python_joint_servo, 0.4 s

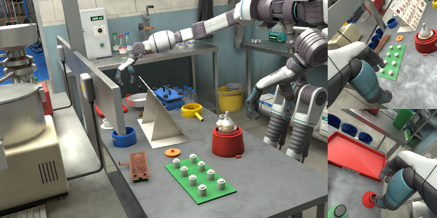R joints 42 71 -32 57 85 -44 -13, 648 -850 132, 0 1 -100, 98 -21 -1, 50, tips 21 23 153, 34 93 155, 9 93 155. L joints 93 89 -86 100 116 -57 -49, 569 539 304, 1 -1 -100, -64 76 -1, 69, tips 21 -13 153, 34 -102 155, 9 -103 155. Torso joints 543. Base. Camera 1265 1349 716, -35 -88 -34, -91 40 -9
right.servo_j([0.742, 1.232, -0.559, 1.001, 1.476, -0.776, -0.229])
right.gripper.move(0.050)
right.move_thumb(0.021, 0.023, 0.153)
right.move_index(0.034, 0.093, 0.155)
right.move_middle(0.009, 0.093, 0.155)
left.servo_j([1.627, 1.552, -1.508, 1.738, 2.027, -0.988, -0.850])
left.gripper.move(0.069)
left.move_thumb(0.021, -0.013, 0.153)
left.move_index(0.034, -0.102, 0.155)
left.move_middle(0.009, -0.103, 0.155)
torso.move(0.543)
base.move(0.000, 0.000, 0.000)

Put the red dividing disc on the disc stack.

right.servo_j([0.779, 1.202, -0.560, 0.934, 1.441, -0.780, -0.226])
left.servo_j([1.627, 1.552, -1.507, 1.739, 2.023, -0.989, -0.848])
left.gripper.move(0.070)
left.move_index(0.034, -0.103, 0.155)
